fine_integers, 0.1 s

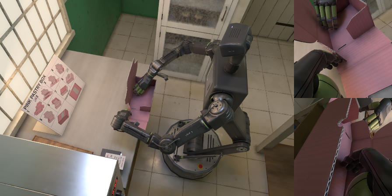R 511 -64 809, 47 -4 -88, 17 98 4, 70, tips 15 4 124, 21 89 125, 4 89 125, -13 89 122, -28 78 111. L 533 204 811, -4 -3 -100, -7 100 -3, 96, tips 15 12 123, 21 -106 124, 4 -107 125, -13 -107 122, -28 -105 102. Base. Camera 322 848 2075, 8 -56 -83, -98 -21 4
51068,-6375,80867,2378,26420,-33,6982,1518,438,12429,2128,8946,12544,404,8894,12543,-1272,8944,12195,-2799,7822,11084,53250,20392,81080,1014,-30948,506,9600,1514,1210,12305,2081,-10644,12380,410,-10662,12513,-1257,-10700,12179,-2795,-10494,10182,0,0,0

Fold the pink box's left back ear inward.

50828,-6428,80050,2546,26559,159,5446,2921,899,12435,2049,9010,12545,407,8915,12545,-1268,8965,12195,-2899,7922,11084,50656,18261,81175,599,-32185,605,9600,1510,1229,12234,2081,-10544,12380,394,-10681,12487,-1262,-10712,12177,-2803,-10493,10183,3,-1,0
